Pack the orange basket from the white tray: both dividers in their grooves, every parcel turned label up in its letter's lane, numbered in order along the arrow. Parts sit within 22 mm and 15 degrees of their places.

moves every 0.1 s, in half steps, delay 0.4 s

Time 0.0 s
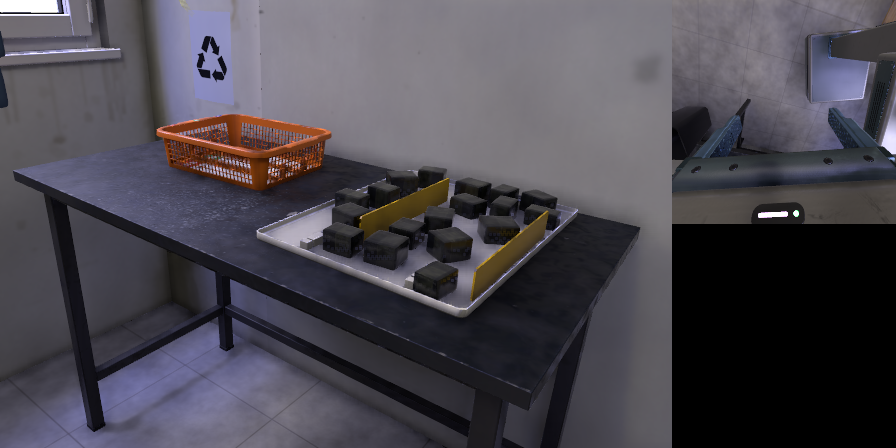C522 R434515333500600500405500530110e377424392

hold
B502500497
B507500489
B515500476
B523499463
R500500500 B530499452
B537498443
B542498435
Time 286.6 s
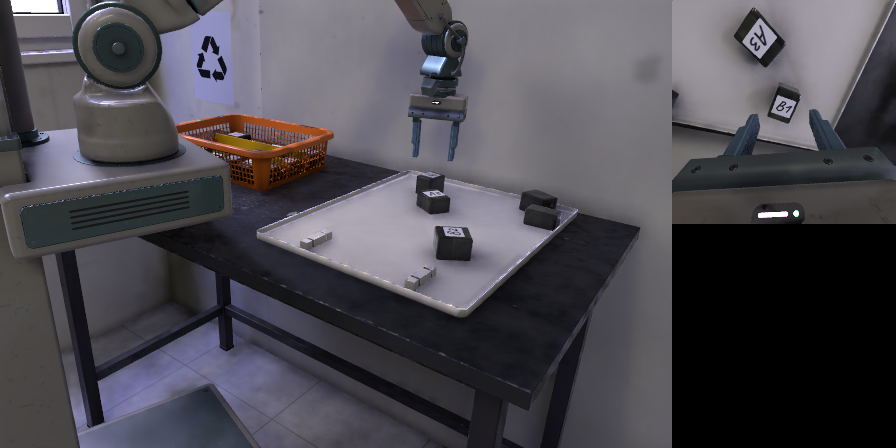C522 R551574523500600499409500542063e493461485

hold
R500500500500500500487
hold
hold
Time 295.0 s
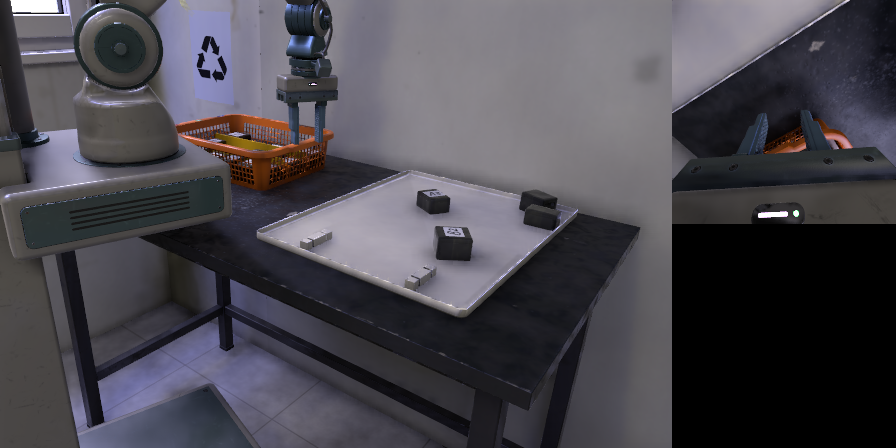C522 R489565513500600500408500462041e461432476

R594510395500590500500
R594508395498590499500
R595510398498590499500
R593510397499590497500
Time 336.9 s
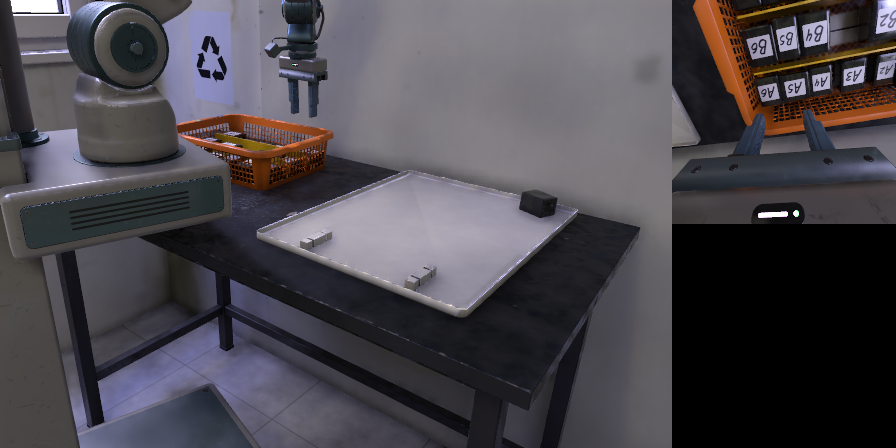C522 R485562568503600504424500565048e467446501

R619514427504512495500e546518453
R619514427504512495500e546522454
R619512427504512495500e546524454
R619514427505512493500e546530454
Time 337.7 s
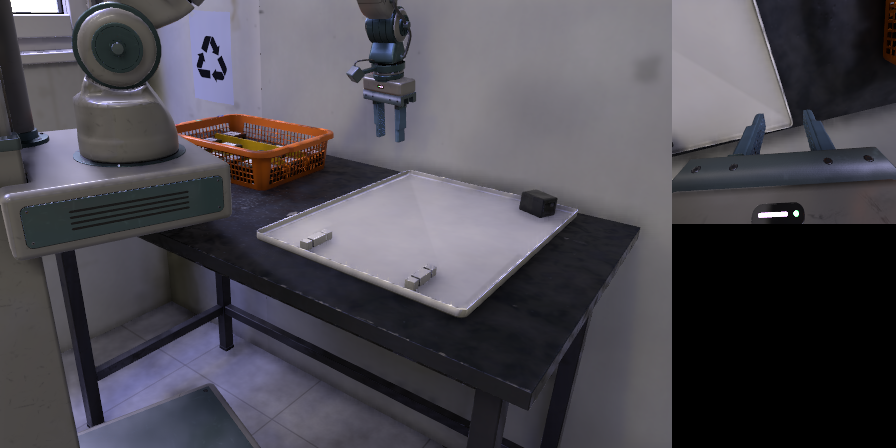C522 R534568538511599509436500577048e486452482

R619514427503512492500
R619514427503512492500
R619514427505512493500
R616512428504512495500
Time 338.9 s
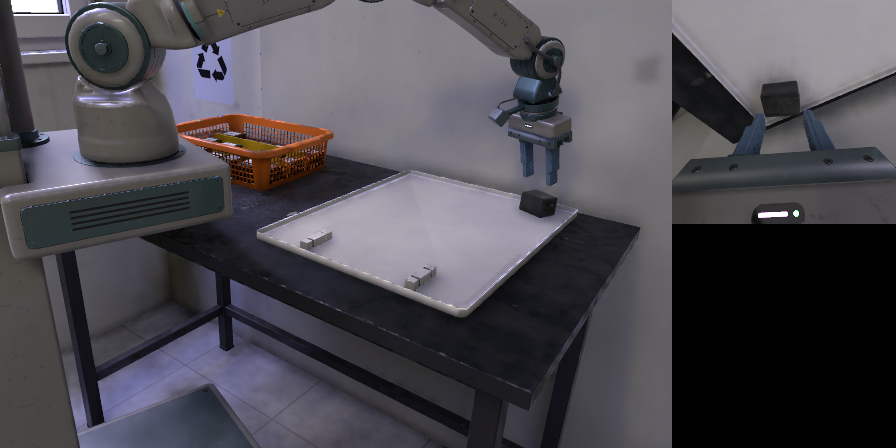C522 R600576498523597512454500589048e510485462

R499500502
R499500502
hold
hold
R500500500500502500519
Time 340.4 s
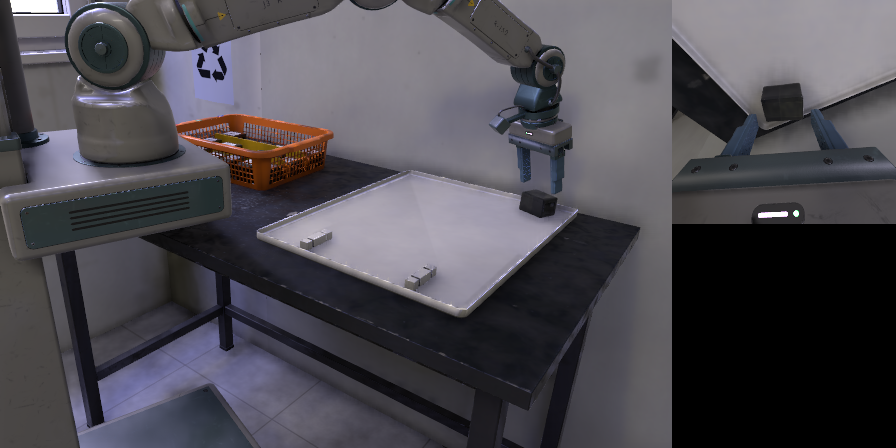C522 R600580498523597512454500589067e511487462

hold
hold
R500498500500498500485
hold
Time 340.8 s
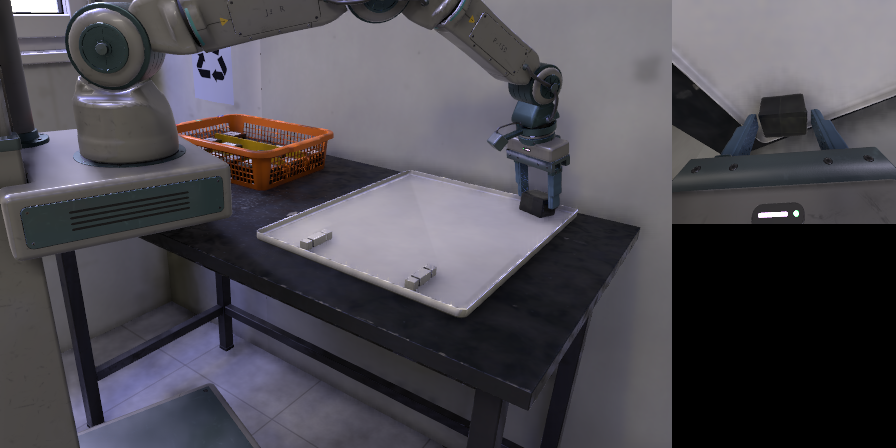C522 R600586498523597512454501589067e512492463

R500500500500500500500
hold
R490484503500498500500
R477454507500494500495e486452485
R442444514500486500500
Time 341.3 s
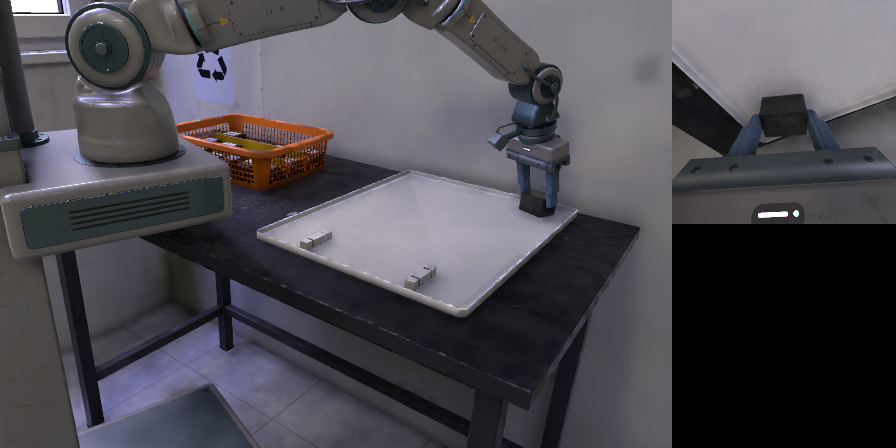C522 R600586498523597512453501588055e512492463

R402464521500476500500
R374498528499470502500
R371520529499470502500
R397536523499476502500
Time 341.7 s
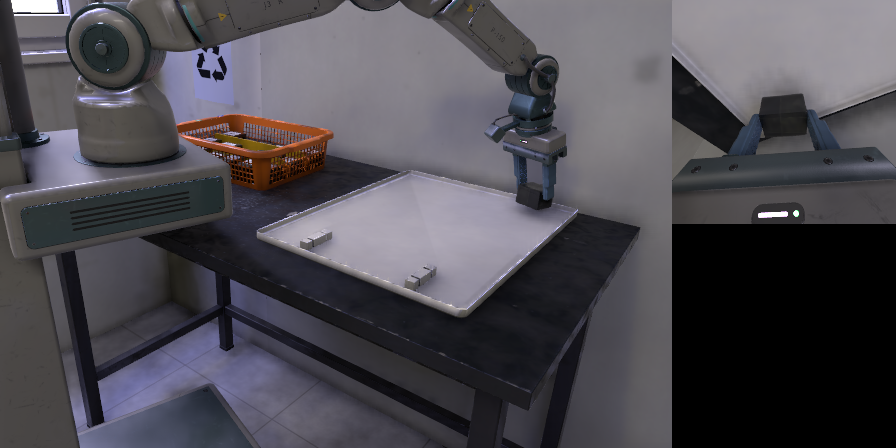C522 R597580499523596512451501587055e511488462

R440542513499486502500
R475534504499494502500
R494518500500498500500
hold
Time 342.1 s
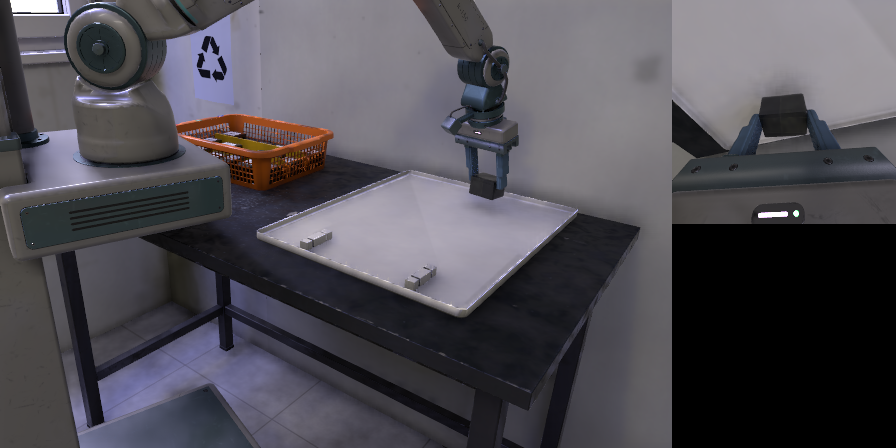C522 R573581504520597516435501576055e504470458

R500500500
hold
hold
R500500500500500500510
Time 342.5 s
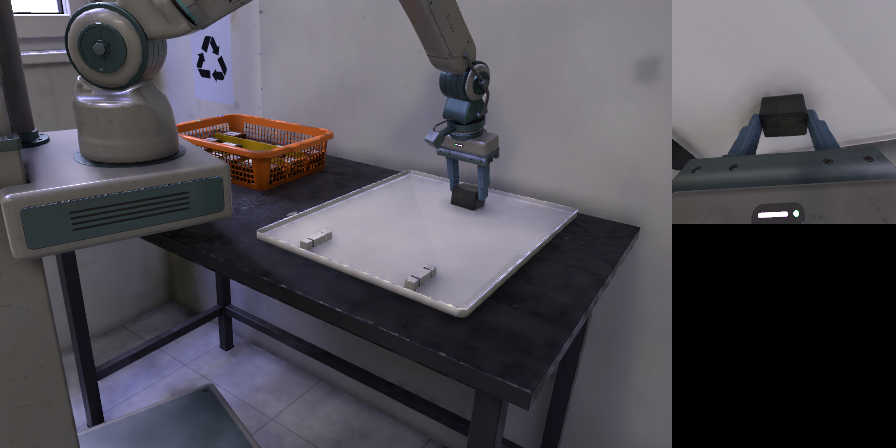C522 R568586505519597517431501573055e503469459

hold
hold
hold
R500496500499498502500
R500468500494486506500
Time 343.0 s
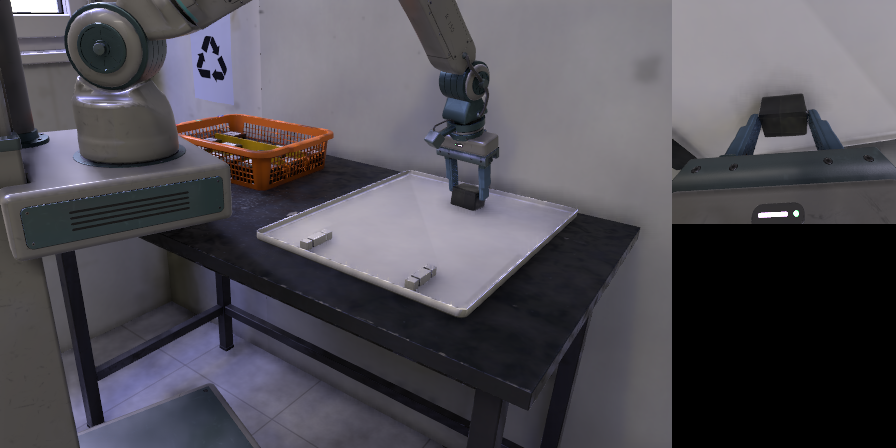C522 R568586505519597517431501573066e503469459

R500440500485470514500
R502438501469446521500
R500460500457426525500
R499480502449416525500
R500486500443414516500
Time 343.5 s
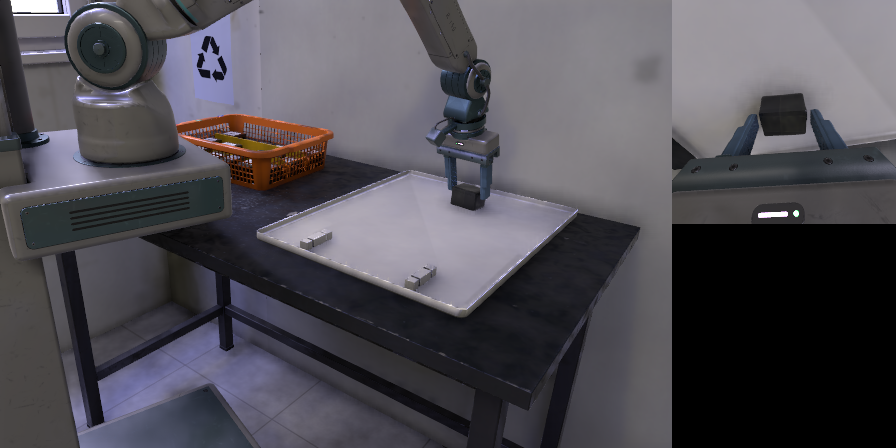C522 R568584505517597516429501570065e503469458

R500490500440414507500e498524584
R500492500439414498500e488506578
R500494500441414488500
R499496502445416481500
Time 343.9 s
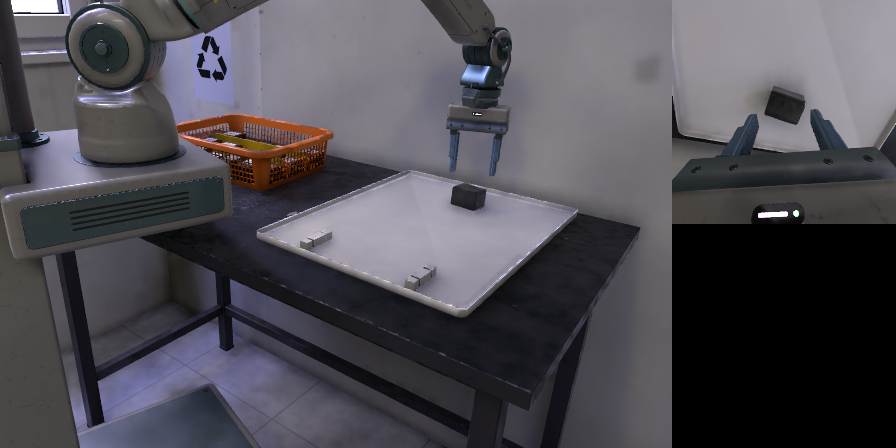C522 R568575505499600493405501530065e505474465

R499506502453424477500
R500516500464438477500
R499516502480462485500
R499506502
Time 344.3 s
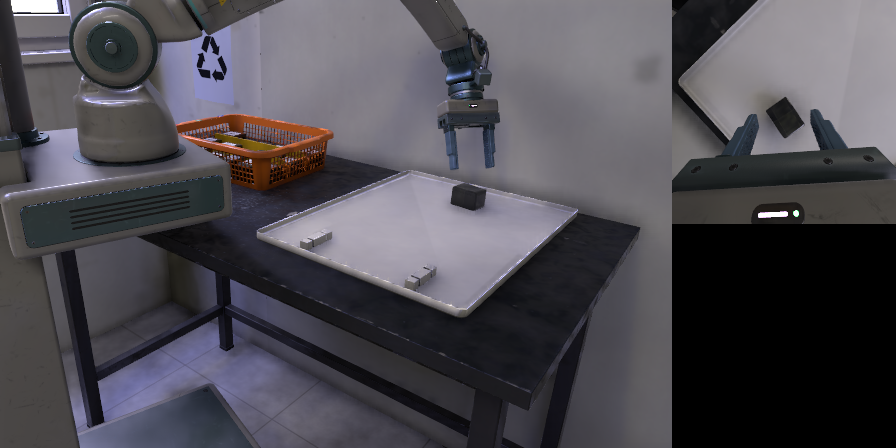C522 R568573505515588456405501470065e503475481

hold
hold
hold
hold
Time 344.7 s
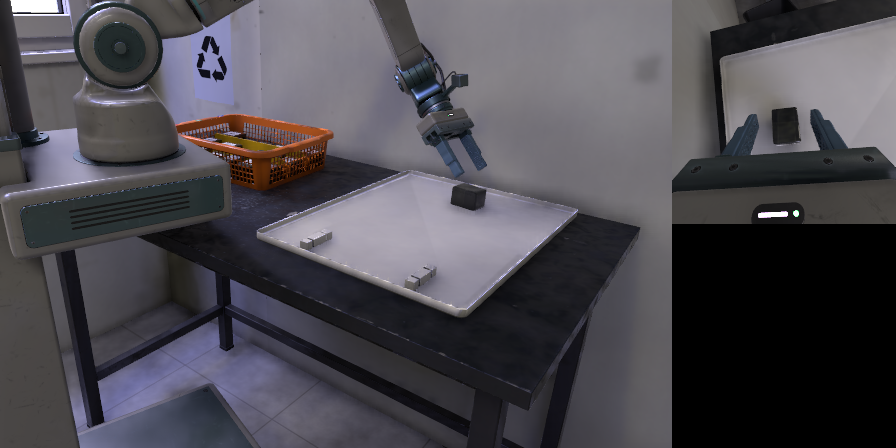C522 R568575505548571448427500432065e497471491

hold
R501500498
hold
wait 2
R500500500500500500487
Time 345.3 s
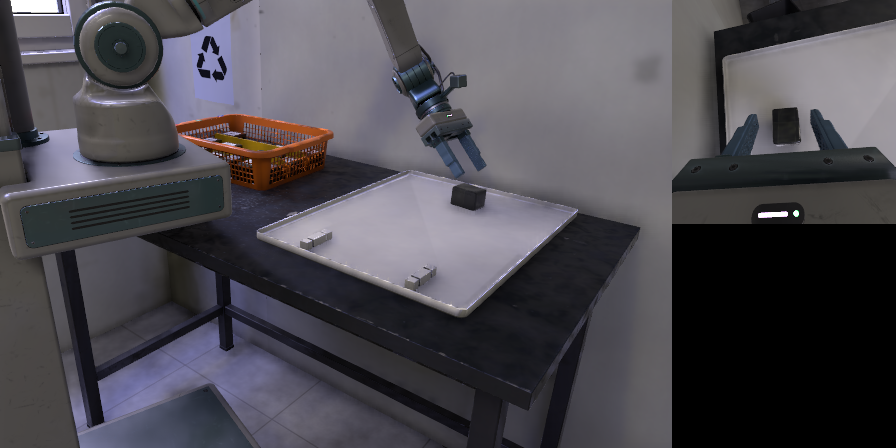C522 R568575505549570449427501432065e497471491

hold
hold
hold
R498506499
R497530501498502499500
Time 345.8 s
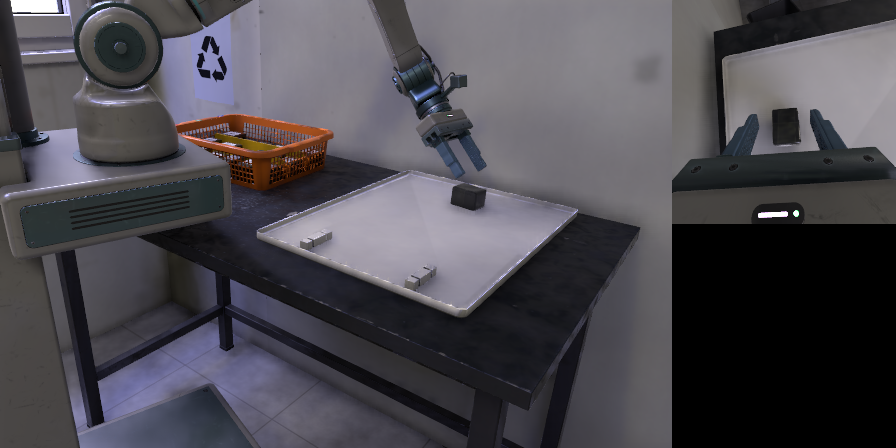C522 R568575505549570449427501432053e497471491

R497554501497504501500e517544512
R497560501e519548511
R498548499
R500526500
R499510502
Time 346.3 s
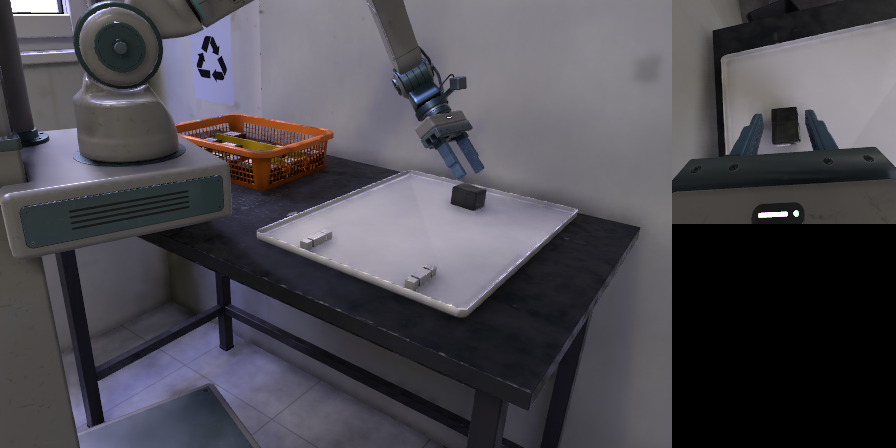C522 R568577505549570448427501432052e497472492

hold
hold
R500500500500500500484
hold
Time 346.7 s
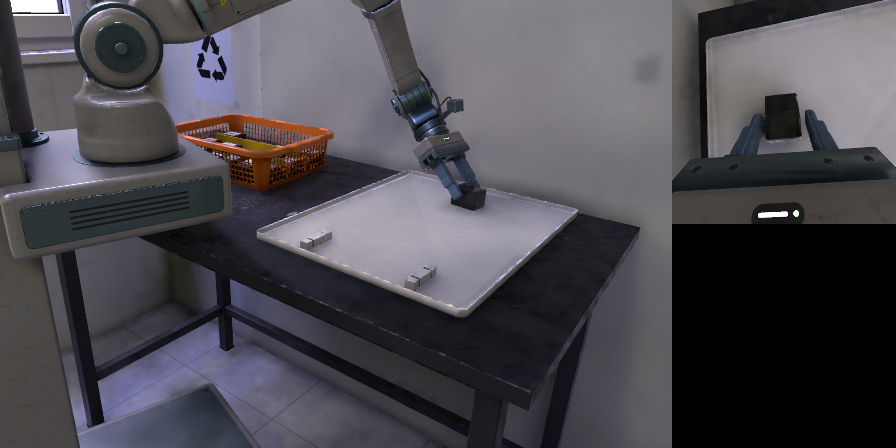C522 R568586505548570447426500433052e500480494

hold
hold
R500496500502500501493
R497474501514504513504
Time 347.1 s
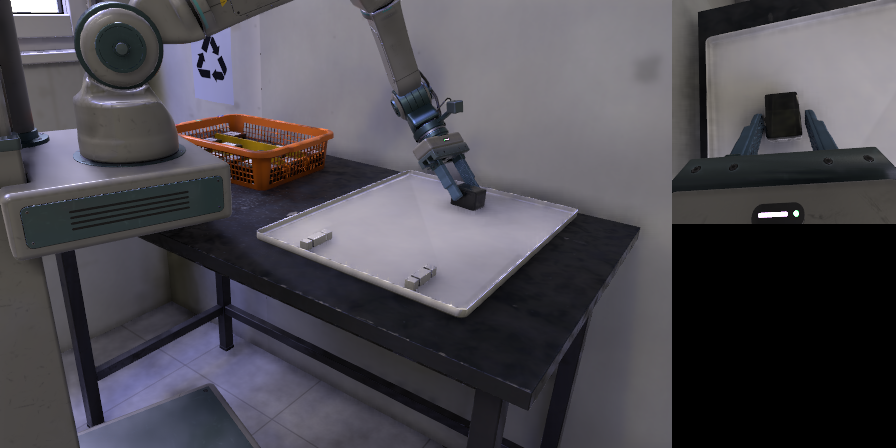C522 R568587505548570447426500433042e500480494

R489448502533508528500
R466434507554512544500
R437440518570514554500
R416454528581514560500e508464331
R404466532585516561500e514500321
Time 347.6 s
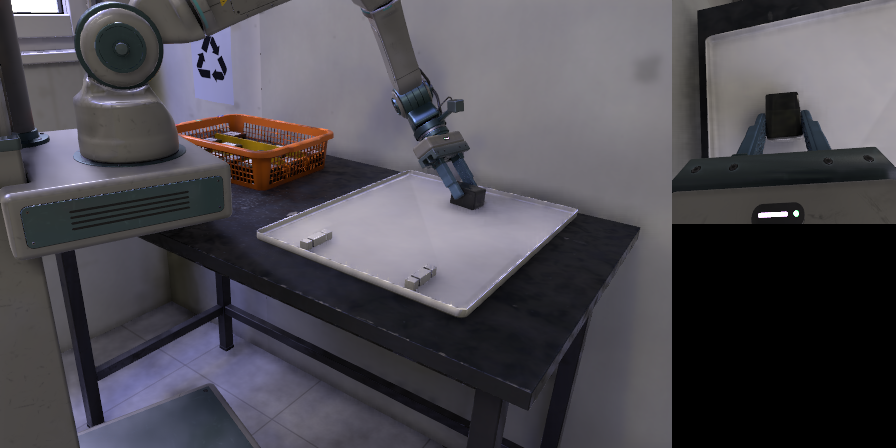C522 R567585506545573449425499433042e500478492

R400480533587516560500e515536317
R404492532587516556500e516574321
R428532524581514547500
R459566515569512539500
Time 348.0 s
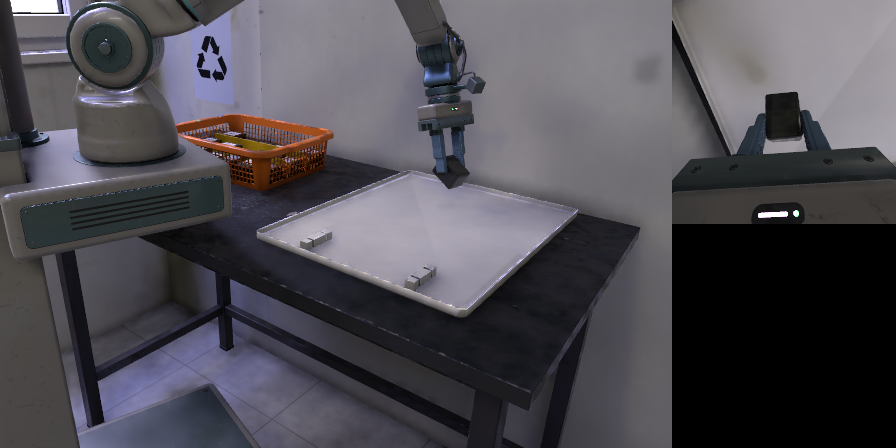C522 R556574508511598485420500440042e501466465

R482576509548508525500
R492556504529506514500
R497528501
R498510499503502503500
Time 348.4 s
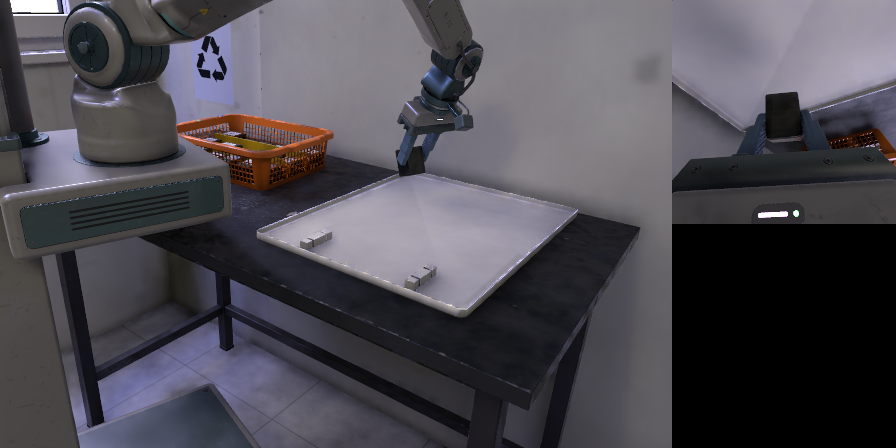C522 R538574514476588541414500449042e505479431

R500506500500500500500
hold
hold
R500506500477500488510
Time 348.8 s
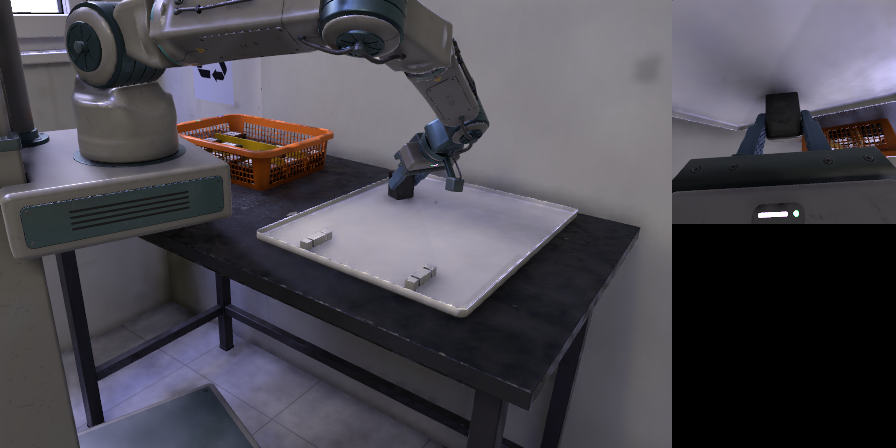C522 R535586515467571562412500453042e507501419

R498508499453500477500
R496502505432498466500
R497500501421498460500e478346685
R502496501418500457500e465378693
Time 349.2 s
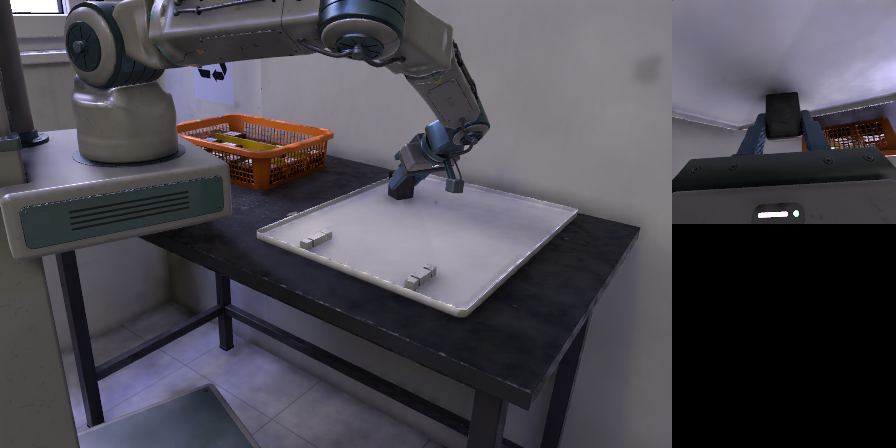C522 R535586515467571562412500453042e507501419

R500496500420500457500e456420694
R501498498420500457500
R500498500418500457500e449492694
R502498501418500455500
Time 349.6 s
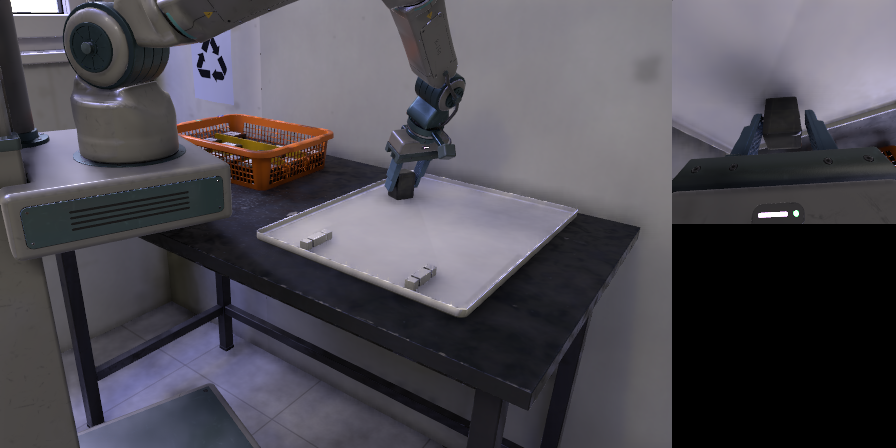C522 R535587515484595527412499452052e506475444

R503498499422500458500
R500498500438500466500
R499498502464500481500
hold
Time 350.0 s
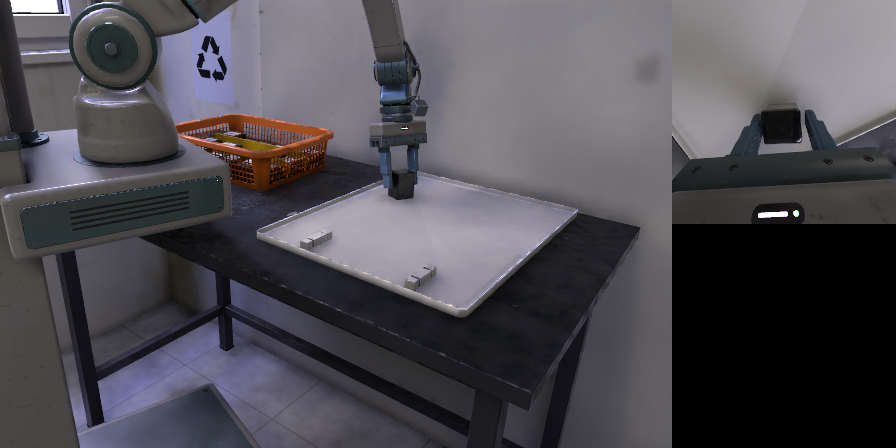C522 R535586515514595473412499453052e496465482

hold
hold
hold
R500500500500498500487
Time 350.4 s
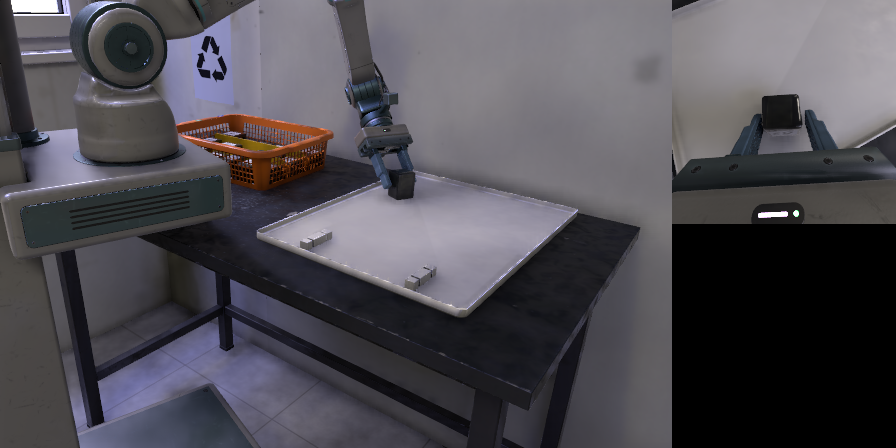C522 R535586516534571438412500453052e489474507

hold
hold
hold
R501500498504502501500
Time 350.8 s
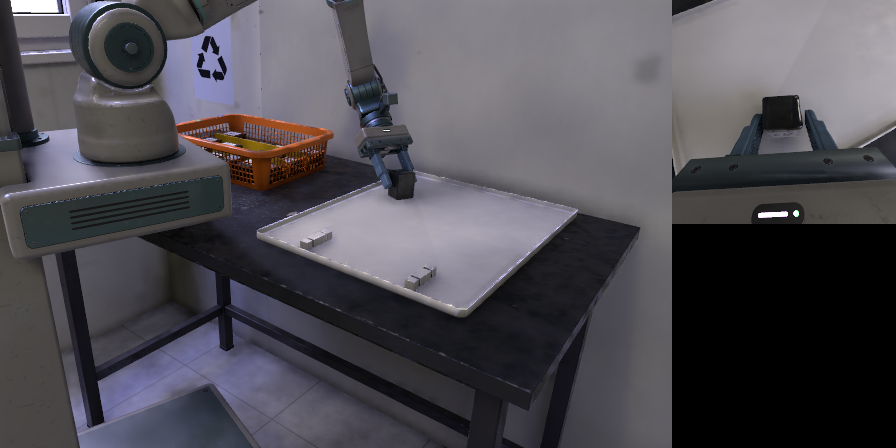C522 R535586516534570437412500453052e489475507

R499490497525502513496
R498480499550500528500
R501476498573500538500
R500482500585500547500e529442330
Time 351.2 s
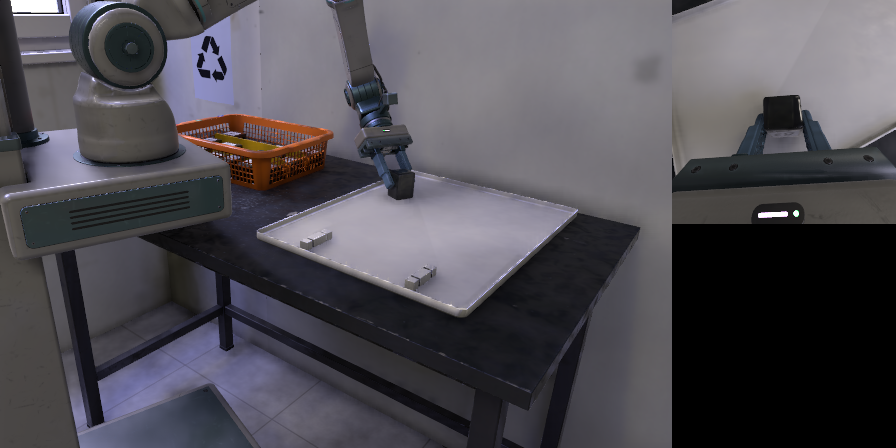C522 R535586516534570437412500452042e489474507

R500494500593500549500e535474328
R501502503595500550500e545518321
R502514501594502547500e559570313
R504522501594502547500e561626301
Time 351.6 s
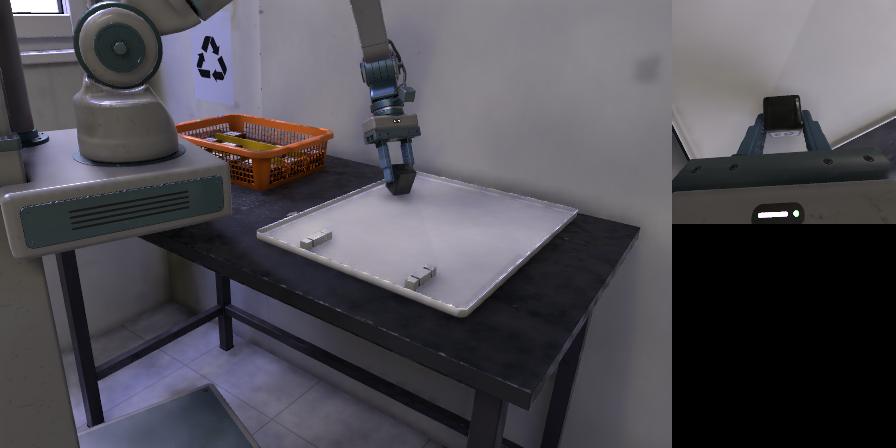C522 R535583515517593468412500453042e493464490

R504522501582502539500
R504518499562502530500
R502510501536500517500
R499506502516500508500
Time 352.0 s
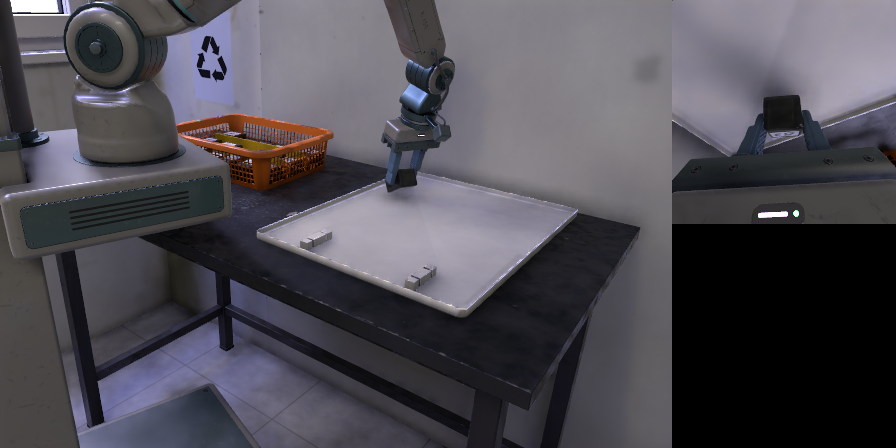C522 R534585516482594529412499452042e502466455

hold
hold
R500500500480500491510
R498498499459500479500
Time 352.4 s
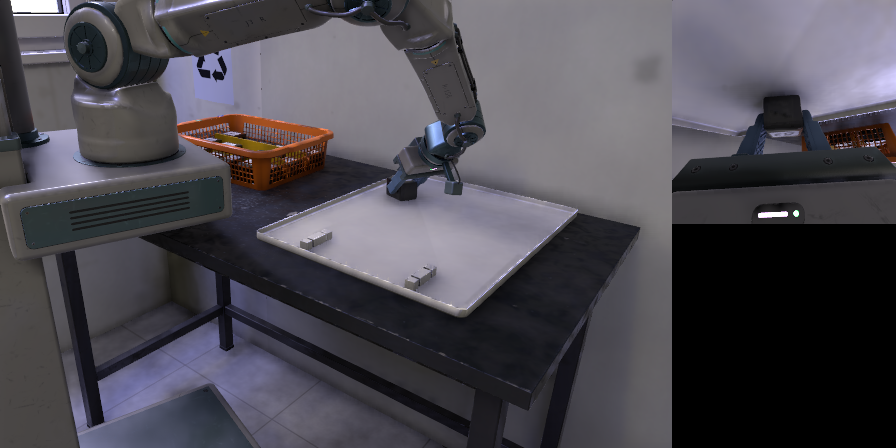C522 R535588516467572561412500452042e508491428

R497496501437500468500
R497494501428500462500
R502492501427500462500e442388696
R502492501434500464500
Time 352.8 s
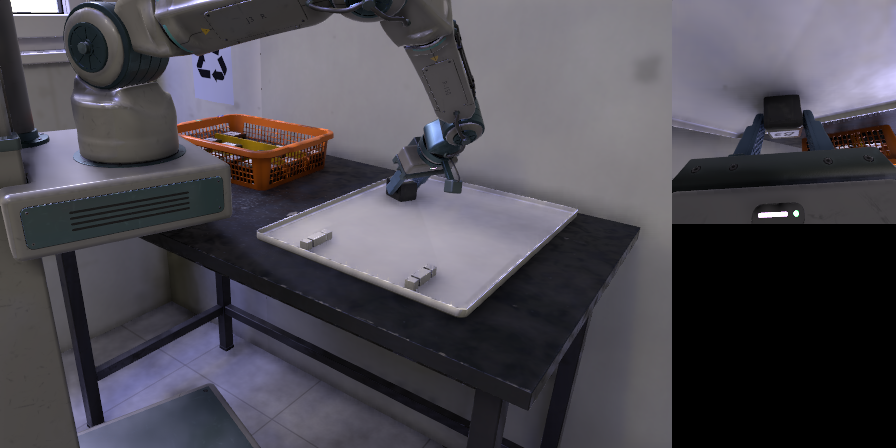C522 R535588515470577556412500452052e508490430

R503492499455500476500
hold
hold
hold
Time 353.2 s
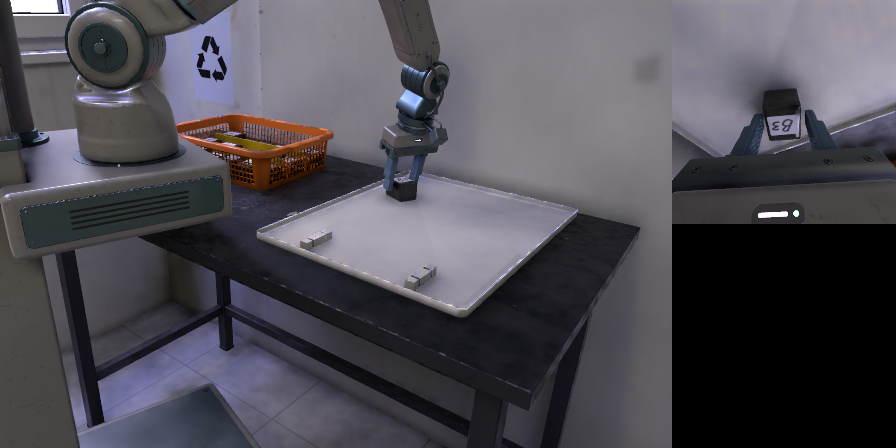C522 R535587516493599513412500453052e501465462

hold
hold
R500500500
R499500502
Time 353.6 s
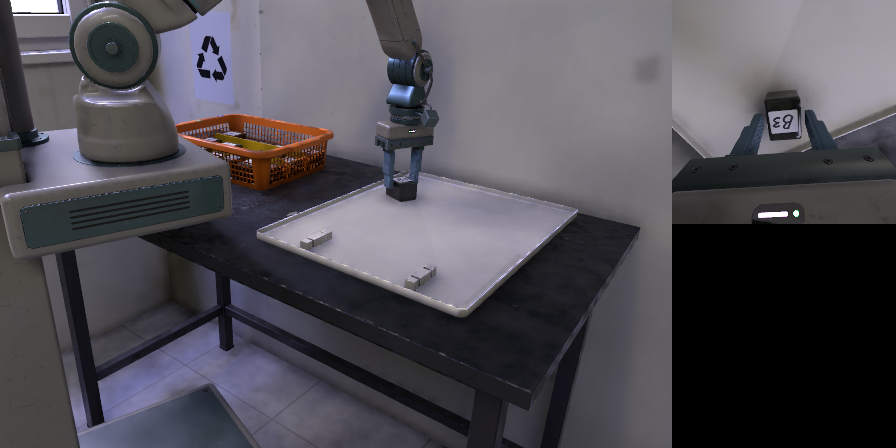C522 R535586515500600499412500453052e494460477

hold
hold
hold
R500500500500500500487
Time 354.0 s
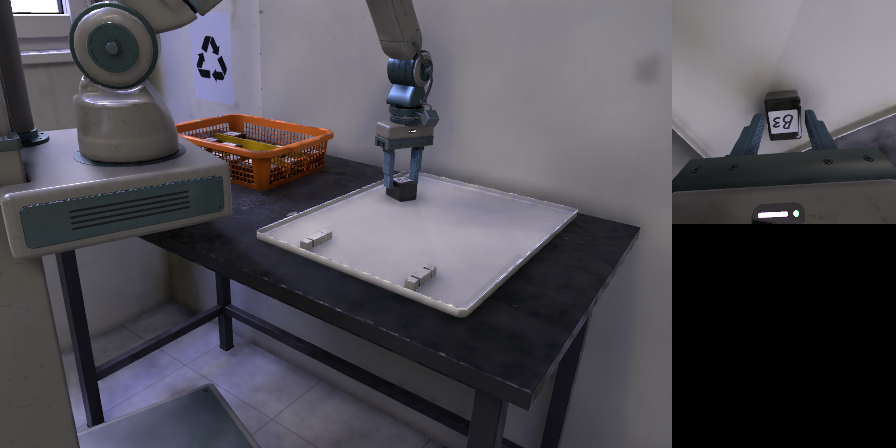C522 R535586516500600499412500453052e494460477

hold
hold
hold
R500480500
R500440500500500500496
